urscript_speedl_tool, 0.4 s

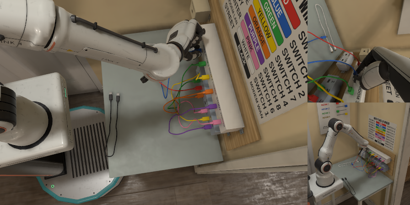R 151 677 437, 69 71 14, -16 -4 99, 0, tips 24 53 175, 22 82 178, 9 64 89, -14 61 80, -31 59 72. Camera 920, -1 95 32, 100 1 0

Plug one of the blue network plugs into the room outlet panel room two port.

speedl(in_tool([0.002, -0.006, -0.006, 0.00, 0.00, 0.00]), a=5)
rq_move(255)
set_thumb([0.000, 0.000, 0.000])
set_index([0.000, 0.000, 0.000])
set_middle([0.000, 0.000, 0.000])
set_ring([0.000, 0.000, 0.000])
set_little([0.000, 0.000, 0.000])
